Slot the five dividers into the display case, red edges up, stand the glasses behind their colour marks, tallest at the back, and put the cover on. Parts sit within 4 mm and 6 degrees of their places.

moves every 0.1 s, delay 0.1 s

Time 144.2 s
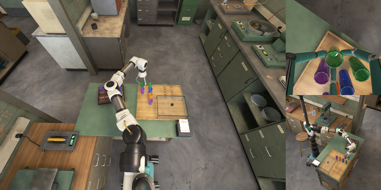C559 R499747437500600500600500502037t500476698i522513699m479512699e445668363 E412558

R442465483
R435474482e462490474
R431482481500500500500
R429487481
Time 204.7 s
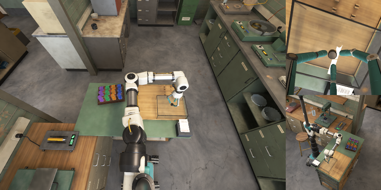C559 R570735372500600500597500476035t500476700i520512700m479512700e481661375 E412558

hold
hold
hold
R500507497
R499514496500499501500
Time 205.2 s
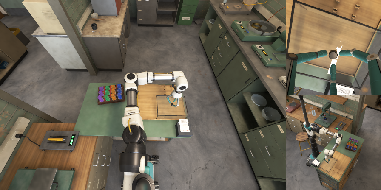C559 R570735372500600500597500476035t500476700i520512700m479512700e480661375 E412558

R499519496
R499519497t500503500i497498500m503499500
R500514498500500500500t500506500i495497500m504498500
R500508499m504497500
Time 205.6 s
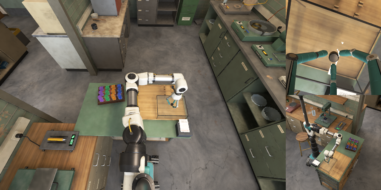C559 R569741371499600500597501477032t500478700i519511700m480512700e481661375 E412558

Rt500506500i495497500m504497500
Rt500506500i499500500m504497500
Rt500501500m504498500
Rt500503499i497498499m501499500
Rt500509497i489493496m509495497
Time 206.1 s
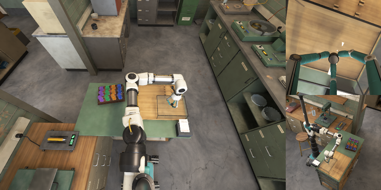C559 R570743371500600500597500476022t500483700i516509700m485508700e481661375 E412558

Rt500514495i483489493m515492494
Rt500514495i483490494m515492494
R500499498
Ri483490494m515491494
R501499498t500514496
Rt500515495i480488492m518490493
Rt500517494i478487491m520489492
Rt500518494
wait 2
R500492498
R500484498
R499472498
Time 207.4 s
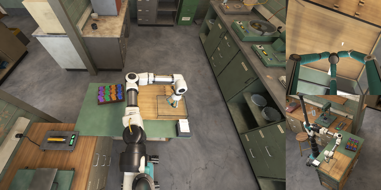C559 R570742371499600500597501476020t500485699i515509699m486508699e481661375 E412558

R496462499
R488453501t500517494m521488491
R477449504
R462452508
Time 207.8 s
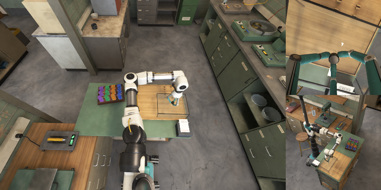C559 R568731371500600500597500476020t500485699i515509699m486508699e479661375 E412558

R449458512500499500500e457513491
R439467515e447511487
R433475517500498500500e440500483
R431482518500498500500e436484479
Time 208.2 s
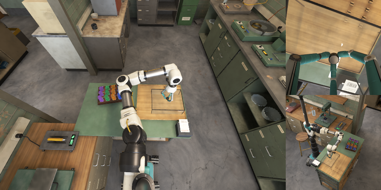C559 R552719376500600500597500477020t500485699i515509699m486508699e467664372 E412558

R430487518501497500500e436477475
R431490518e438474471
R431492518500497501500
R431494518e445483466
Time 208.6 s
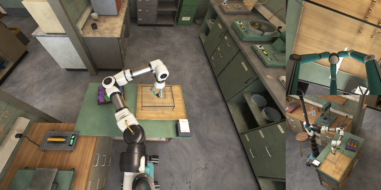C559 R530716382501600500598499480020t500485699i515509699m486508699e446659365 E412558

R431496518500497501500
R431497518
R431497518501497501500
R431497518
